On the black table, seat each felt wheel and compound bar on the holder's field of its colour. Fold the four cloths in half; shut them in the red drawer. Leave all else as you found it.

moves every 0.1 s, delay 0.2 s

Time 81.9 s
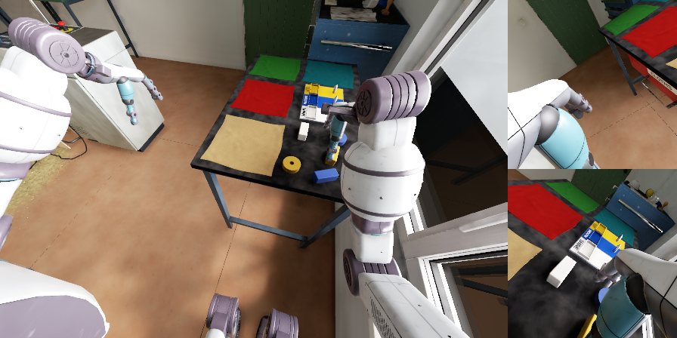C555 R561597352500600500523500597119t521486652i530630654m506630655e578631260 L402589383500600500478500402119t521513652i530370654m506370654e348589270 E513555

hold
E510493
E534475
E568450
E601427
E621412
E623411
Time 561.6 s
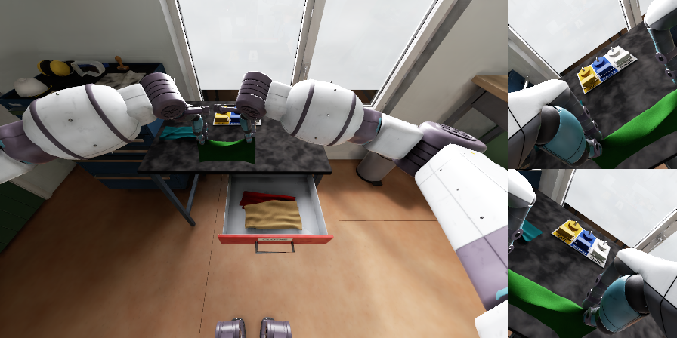C552 R495608380500600496500504600000t521547654i531564655m506561654e604568321 L450608379500600496500496400000t521454654i530436655m506438654e353559288 E500552

R519502497 L519501497499500500500
R513501499 L513502498
R507500499499500499500 L507501499
R503500500 L503500500
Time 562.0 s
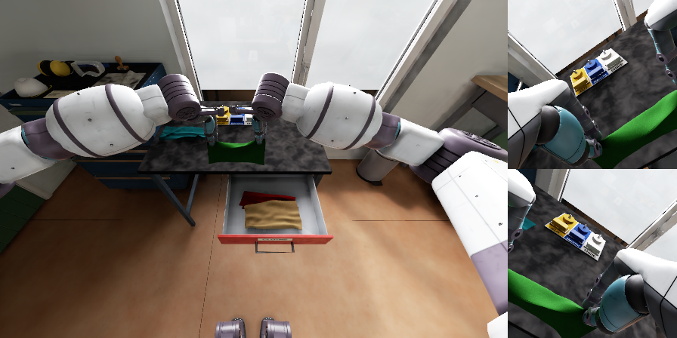C552 R505609379500600495500505600000t521547654i531564655m506561654e613569316 L459609378500600495500495400000t521454654i530436655m506438654e358561295 E500552

L501500500
R500500500
hold
hold
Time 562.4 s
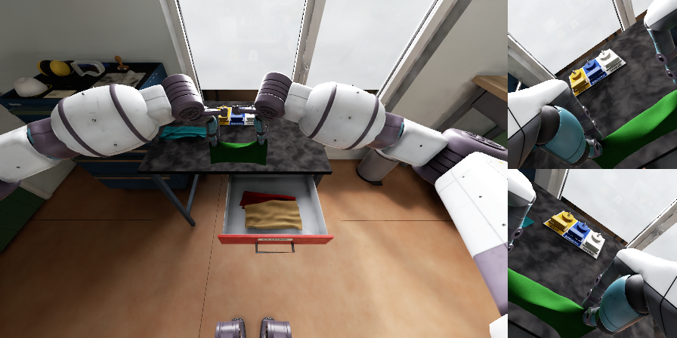C552 R506609379501600494500506600000t521547654i531564655m506561654e614569315 L460609378500600495500495400000t521454654i530436655m506438654e360562296 E500552

hold
hold
hold
R501500499 L502500499
R503500497 L504500497499500500500
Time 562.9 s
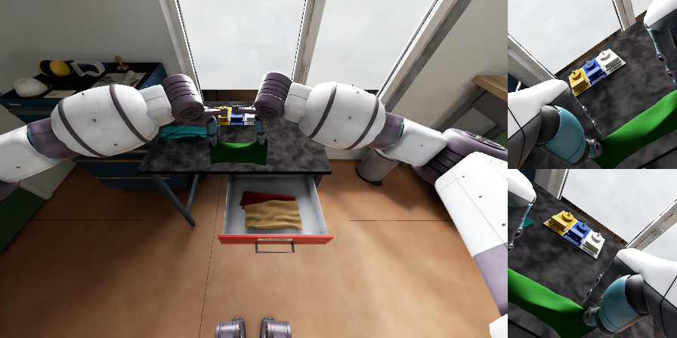C552 R506609379501600494500506600000t521547654i531564655m506561654e614569315 L460609378500600495500495400000t521454654i530436655m506438654e360562296 E500552

R507501494499500501500 L507501494
R510502491498500501500 L509501491498500500500
R514503488497500500500 L513502488497500501500
R517503486497500500500 L516502486497500501500
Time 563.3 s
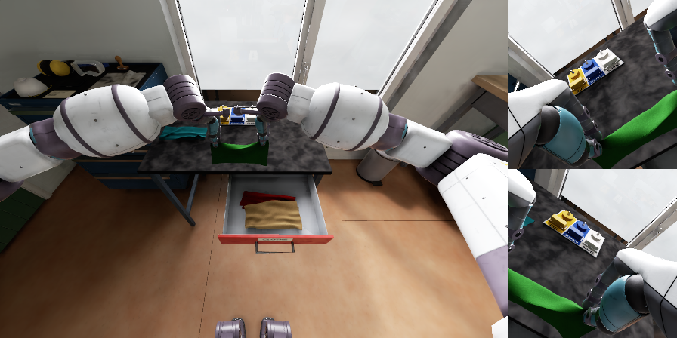C552 R508609377500600494500506600000t521547654i531564655m506561654e616569314 L462609376500600494500494400000t521454654i530436655m506438654e360562296 E500552

R518503484497500500500 L518503484497500500500
R518504484497500500500 L519503484497500500500
R518503484497500500500e517496488 L518502484497500500500e510501509
R518503485497500500500 L518503484496500500500e510500509
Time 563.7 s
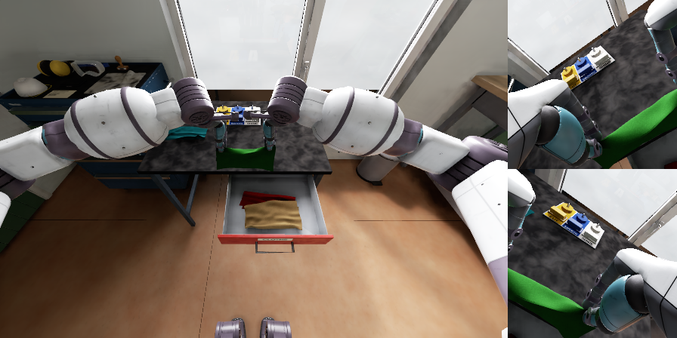C552 R515610371500599490500510599000t521547654i531564655m506561654e622570310 L469610370500599490500490401000t521454654i530436655m506438654e363564299 E500552

R518503484497500500500 L518503484496500500500
R518504484496500500500 L518502484497500500500
R518504484496500500500 L518503484497500500500
R518503485497500500500 L518502485497500500500
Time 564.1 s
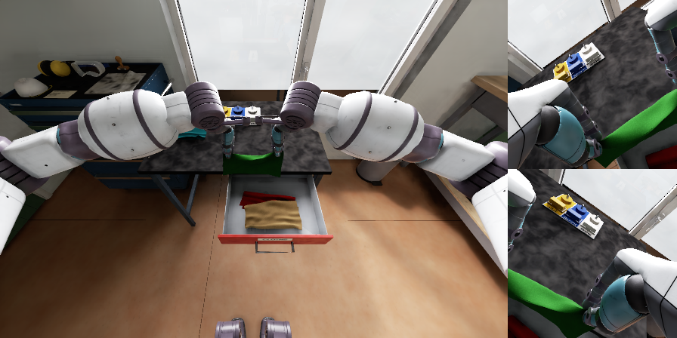C552 R522612364500599486500514599000t521547654i531564655m506561654e629569304 L476612364500599485500485401000t521454654i530436655m506438654e368565303 E500552

R518503484497500499500 L517503485496500500500
R517504484496500500500 L517504483496501500500
R515505483496500500500 L515505482496501500500
R513507482496500500500 L513506481496500500500
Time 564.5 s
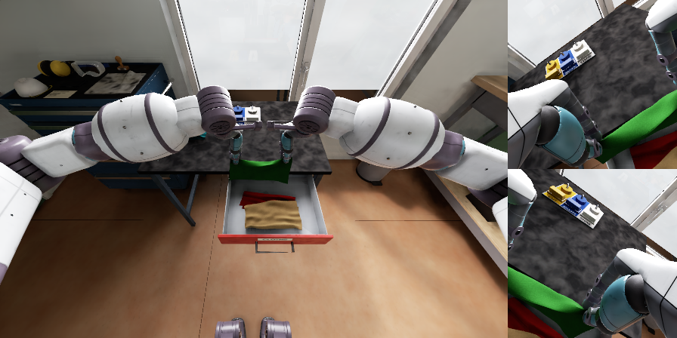C552 R529613358501598482500518598000t521547654i531564655m506561654e636568298 L483613357500598481500481402000t521454654i530436655m506438654e372567306 E500552

R511508481496500500500 L510508481496500501500e507504505
R508509480495500500500 L508510481496500501500e505504503
R506510480495500500500 L507510481496500500500e504505501
R506511480496500500500 L506510480495500500500
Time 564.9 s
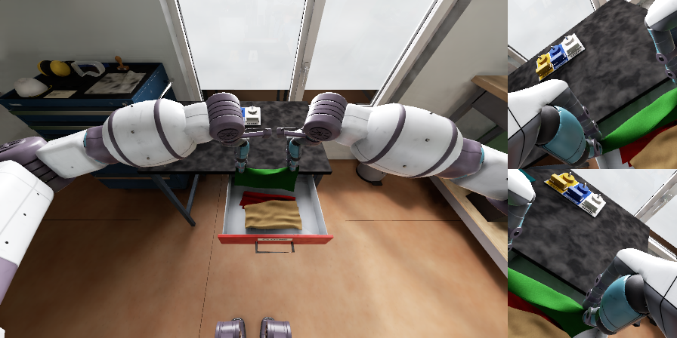C552 R535616350500597476500524597000t521547654i531564655m506561654e641568292 L488615349499597476500476403000t521454654i530436655m506438654e376569308 E500552

R506512480496500500500 L505510480495500500500
R506511480495500499500e507499492 L505510480496500500500
R505511480495500499500e507498493 L505511480496500500500
R505510480496500500500 L505511480495500500500
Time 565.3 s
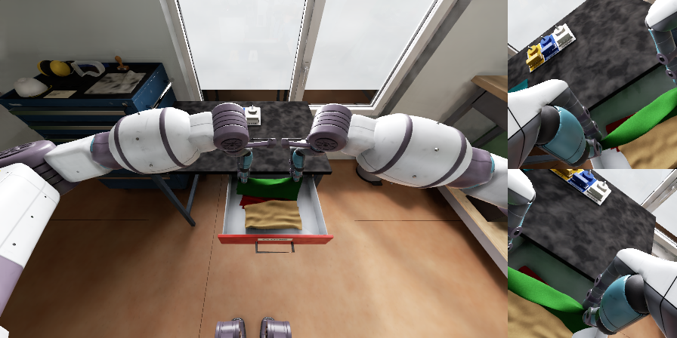C552 R537621341500596471500529596000t521547654i531564655m506561654e644569288 L491620341500595470500470405000t521454654i530436655m506438654e378572309 E500552

R505511480496500500500 L505511480495500500500
R506511480495500500500 L506511480496500500500
R506511480495500500500 L506511480496500500500
R506510481495500500500 L506510481495500500500
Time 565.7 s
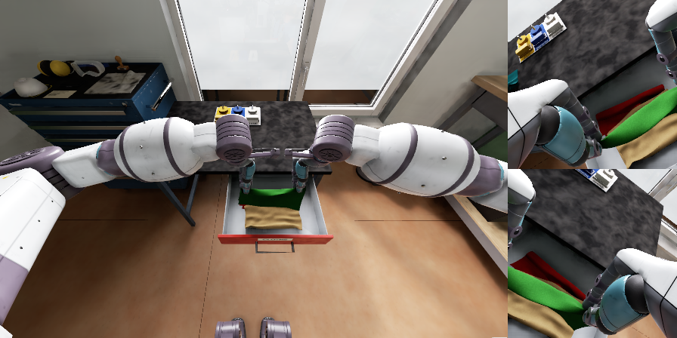C552 R539625333501594465500535594000t521547654i531564655m506561654e647569284 L493624332500593464500464407000t521454654i530436655m506438654e379576308 E500552

R505511481495500500500 L505510481495500500500e504506500
R504510481495500500500 L504510480495500500500e503505499
R503510479496500500500 L502509479496500500500
R502509478497500500500 L502509478497500500500
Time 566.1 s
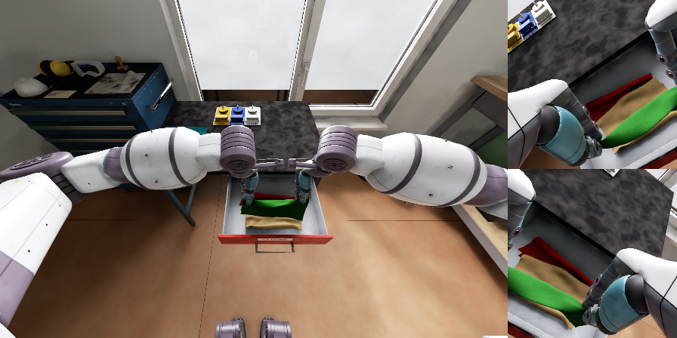C552 R542629324500591459500541591000t521547654i531564655m506561654e649569280 L495628324500591459500459409000t521454654i530436655m506438654e381580307 E500552

R501510477497500500500 L501510477498500500500
R500509478 L500510477498500500500
R500511479498500500500 L499511479498500500500
R500512481498500500500 L500512481498500500500
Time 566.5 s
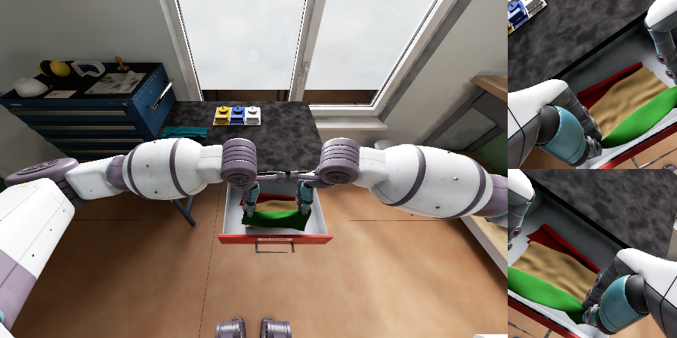C552 R542633315500589455500545589000t521547654i531564655m506561654e651571276 L496632315500589455500455411000t521454654i530436655m506438654e381583306 E500552

R500514485e502502495 L500513486
R500513491500500500500 L500513492500500500500
R500510497 L500510496
R500507499501500500500 L500507498e500500500
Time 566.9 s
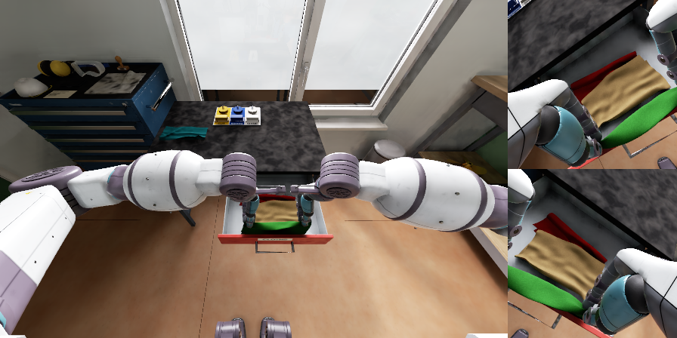C552 R542638308500588453500547588000t521547654i531564655m506561654e653572273 L496637308500588453500453412000t521454654i530436655m506438654e381587303 E500552

L500503500501500500500
hold
hold
hold
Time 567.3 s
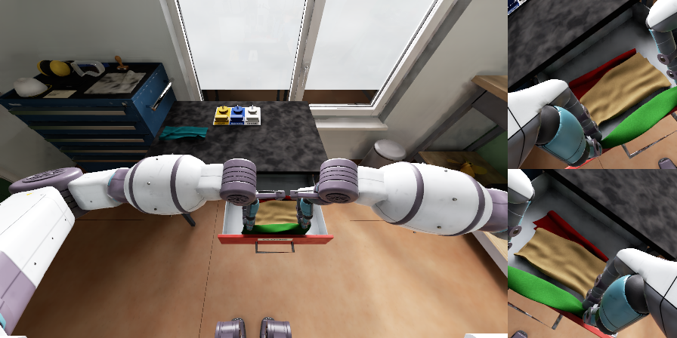C552 R543640307500589454500546589000t521547654i531564655m506561654e653573272 L496639307500589454500454411000t521454654i530436655m506438654e380588302 E500552

hold
hold
hold
hold
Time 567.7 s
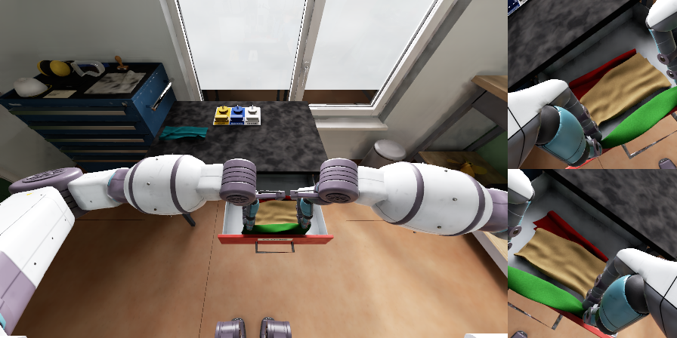C552 R543640307500589454500546589000t521547654i531564655m506561654e653573272 L496639307500589454500454411000t521454654i530436655m506438654e380588302 E500552

hold
R500501500 L500501500
R500503501501500500500 L500502501501500500500
R500505502502500500500 L500505502502500500500
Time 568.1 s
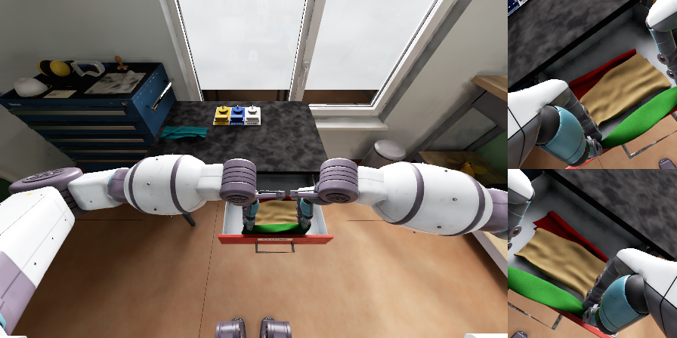C552 R543640307500589454500546589000t521547654i531564655m506561654e653573272 L496639307500589454500454411000t521454654i530436655m506438654e380588302 E500552

R500507503504500500500 L500507503503500500500
R500508505505500500500 L500509505505500500500
R500509507506500500500 L500509507507500500500
R500509509507500500500 L500509509507500500500
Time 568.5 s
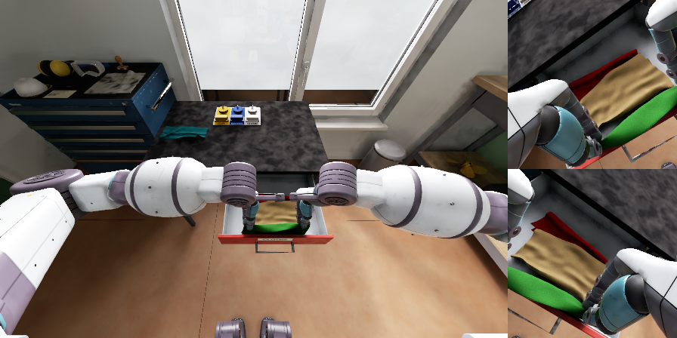C552 R542643308500591458500542591000t521547654i531564655m506561654e653574271 L496642308500590457500457410000t521454654i530436655m506438654e380588302 E500552

R500509509508500500500 L500508510507500500500
R500508510508500500500 L500507510508500500500
R501507510508500500500 L500507510508500500500
R500506511508500500500 L500506510508500500500
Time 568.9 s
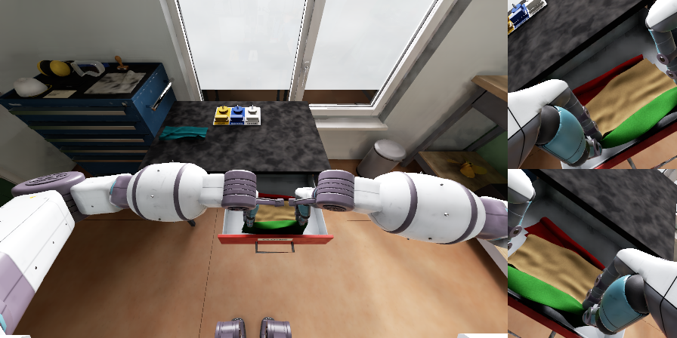C552 R542647312500594467500533594000t521547654i531564655m506561654e653575270 L496645312500594466500466406000t521454654i530436655m506438654e380590301 E500552

R500506511508501500500 L500506511508500500500
R500506511508500500500 L500506511509500500500
R500506510508500500500 L500507510508500500500e499500499
R500507510509500500500 L500508509508500500500e499500499
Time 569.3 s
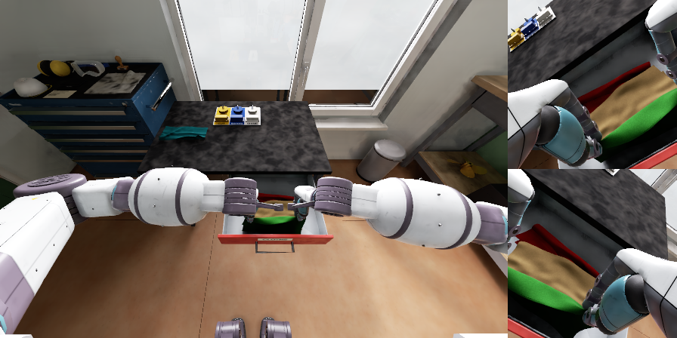C552 R542649318500597477500523597000t521547654i531564655m506561654e653577269 L496648317500597477500477403000t521454654i530436655m506438654e380591300 E500552

R500507509509500500500 L500507510509500500500
R501508509509500500500 L500508509509500500500
R500507509508500500500 L500508509508500499500
R500509509508500500500e500504498 L500509509508500499500
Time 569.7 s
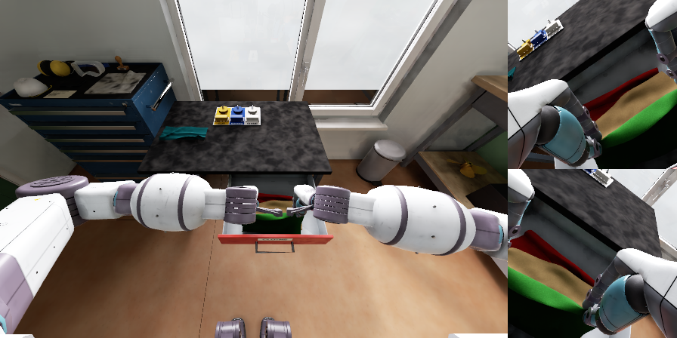C552 R542652322501599489500511599000t521547654i531564655m506561654e652579267 L496651322499599489500489401000t521454654i530436655m506438654e380591300 E500552

R500509509508500500500 L500509509508500500500
R501510509508500500500 L500509509508500500500
R501510509508500500500 L500510509507500500500
R500511508507500500500 L500511508507500500500
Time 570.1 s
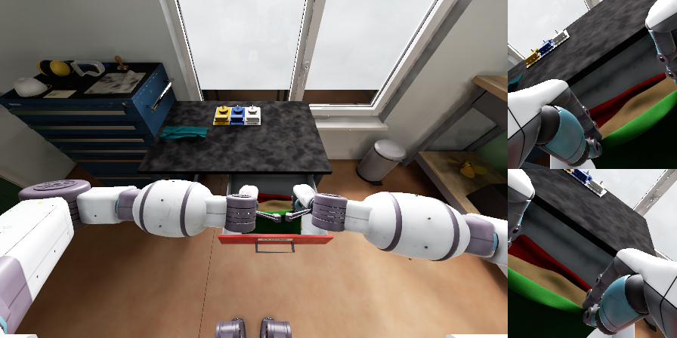C552 R543655326501600500500500600000t521547654i531564655m506561654e652581266 L496654326500600500500500400000t521454654i530436655m506438654e380593298 E500552

R499511508507500500500 L500511508507500500500e502504498
R500511508507500500500 L500511508508500500500e501503498
R501511508507500500500 L500512508508500500500e501504497
R500512507507500500500 L500512508507500500500
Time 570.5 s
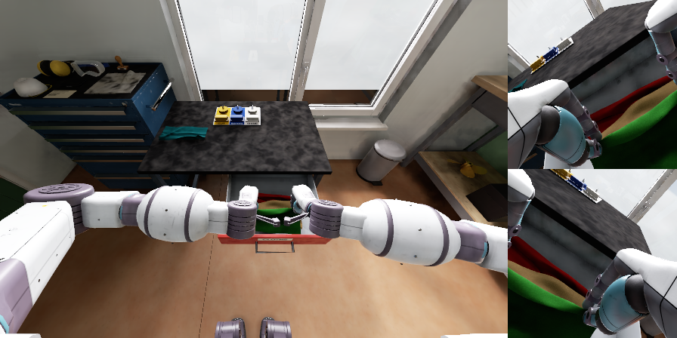C552 R542660331501600510500490600000t521547654i531564655m506561654e651584264 L496659330499600510500510400000t521454654i530436655m506438654e381596297 E500552

R500513508507500500500 L500513508506500500500
R500513508506500500500 L500512508506500499500
R500512508506500501500 L500512507505500499500
R500510507505500500500 L499510507505500500500
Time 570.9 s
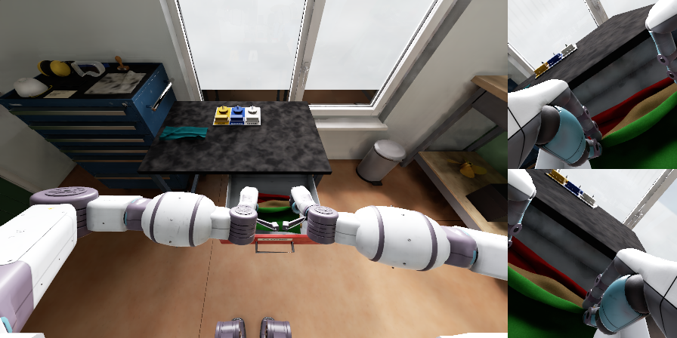C552 R542665334501598519500481598000t521547654i531564655m506561654e650588263 L496664334499598519500519402000t521454654i530436655m506438654e381598296 E500552

R500508505504500500500 L500509506504500500500
R500505504 L500506503
R500504502 L500504502501500500500
R500502501501500500500 L500502501501500500500
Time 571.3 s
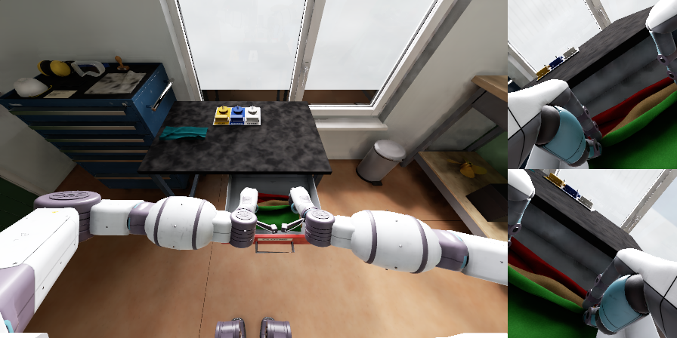C552 R543669337500597525500475597000t521547654i531564655m506561654e649591262 L496668337500597525500525403000t521454654i530436655m506438654e382600294 E500552

hold
hold
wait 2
R500500500499500500500 L500499501499500500500e500496504
R500500501497500500500 L500499501498500500500
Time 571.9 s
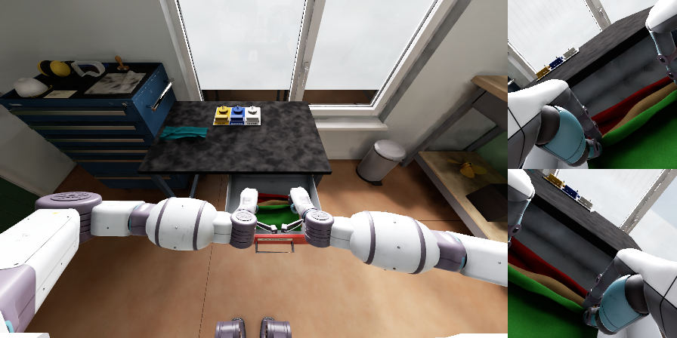C552 R542670338500597526500474597000t521547654i531564655m506561654e648592262 L496669337500597526500526403000t521454654i530436655m506438654e382601294 E500552

R500499502495500500500 L500499502495500500500
R500499503493500500500e500493510 L500500502493500500500
R500498504491500500500 L500498504490500500500
R500498504489500500500 L500499504488500500500
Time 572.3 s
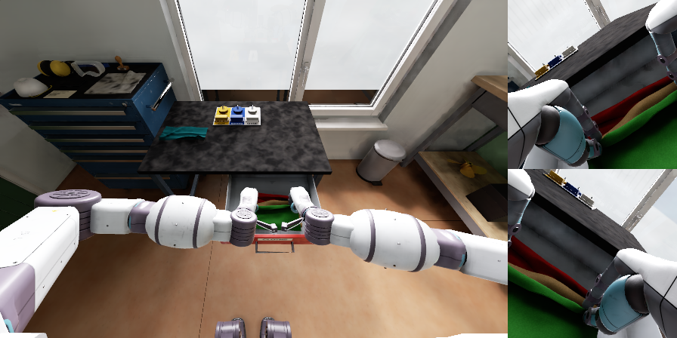C552 R542670338500597522500478597000t521547654i531564655m506561654e648591262 L496669337500597522500522403000t521454654i530436655m506438654e382599295 E500552

R500498504487500500500 L500498505487500500500
R500499504487500500500 L500499504487500500500e500489509
R500499505487500500500 L500498505487500500500e501488509
R500499505487500500500 L500499505487500500500e501490509
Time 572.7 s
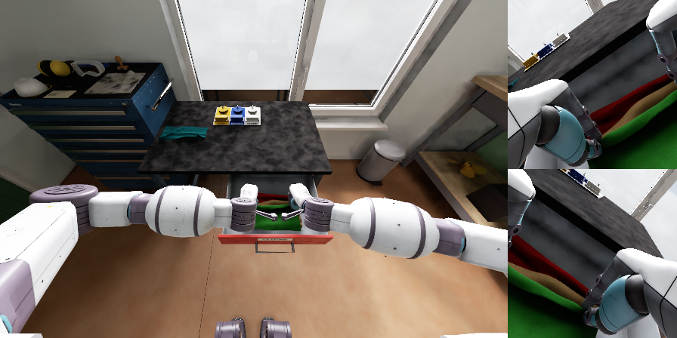C552 R543669338501600508500492600000t521547654i531564655m506561654e648588267 L496668338500600507500507400000t521454654i530436655m506438654e382597297 E500552

R500499506487500500500 L500500505487500500500e502491508
R500500505487500501500 L500500505488500500500
R500499506489500501500 L500499505490500500500
R500500503491500500500 L500500503492500500500
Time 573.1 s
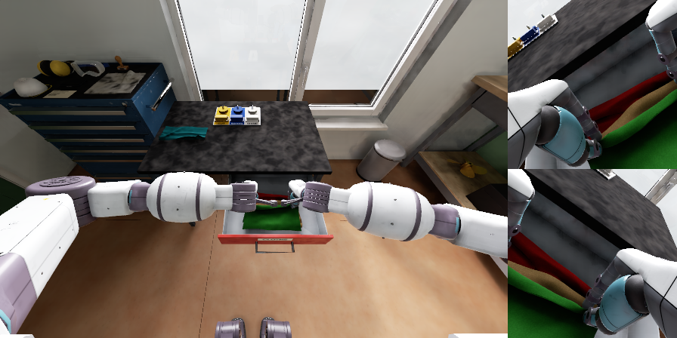C552 R543669339501599489500511599000t521547654i531564655m506561654e646585273 L496668339500599489500489401000t521454654i530436655m506438654e383592301 E500552

R500499503495500500500 L500499503494500500500
R500499502497500500500 L500499502496500500500
hold
hold
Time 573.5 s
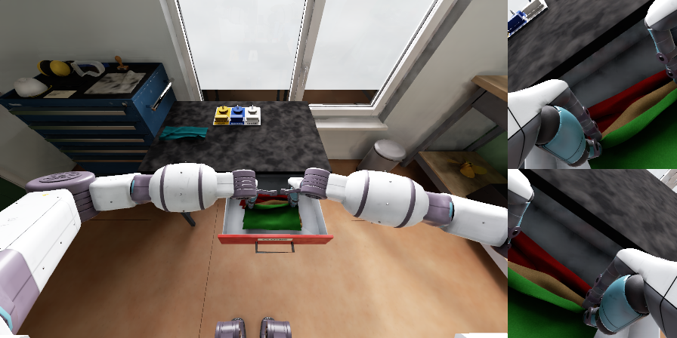C552 R542669341500597477500523597000t521547654i531564655m506561654e645584277 L496668340500597477500477403000t521454654i530436655m506438654e384591303 E500552

hold
R500500501t501512496i499492497m500499499 L500499501t501487496i500509497m500501499
R500499503t501503498i499501499m500507500 L500499503t501496498i500499499m500494500
R500498504t500493499i499512500m500513500 L500498504t500506499i500488500m500487500
R500498504t500489500i499510499m500513500 L500498504t500509500i500485500m500487500
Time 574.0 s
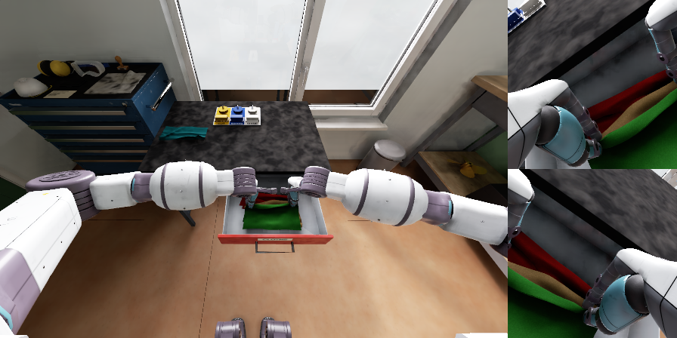C552 R542669341500597476500524597000t521547654i531564655m506561654e644584277 L496668340499597475500475403000t521454654i530436655m506438654e384590303 E500552

R500498503t500488501i499514500m500513501 L500498504t500511501i500485500m500488501
R500498503t500493501i500508500m500507501 L500499503t500506501i500493500
R500498504t500498500i500504500 L500499503t500502500
R500498504 L500499503m500499500
